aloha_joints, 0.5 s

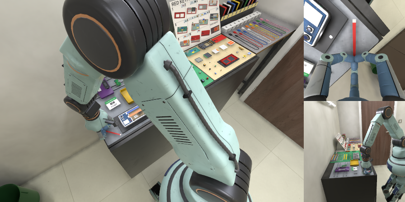R joints -26 29 116 -6 32 -69, 381 191 8, -2 -2 -100, -17 98 -2, 1, tips 0 -9 133, 8 4 133, -7 4 134. Torso joints 304. Camera 29 169 643, 47 -33 -82, -57 -82 0
[-0.457, 0.503, 2.022, -0.101, 0.559, -1.204, 0.01, 0.000, -0.009, 0.133, 0.008, 0.004, 0.133, -0.007, 0.004, 0.134, 0.304]

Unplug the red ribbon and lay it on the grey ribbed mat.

[-0.456, 0.516, 2.023, -0.103, 0.545, -1.203, 0.00, 0.000, 0.000, 0.127, -0.004, -0.002, 0.124, 0.006, -0.003, 0.123, 0.304]
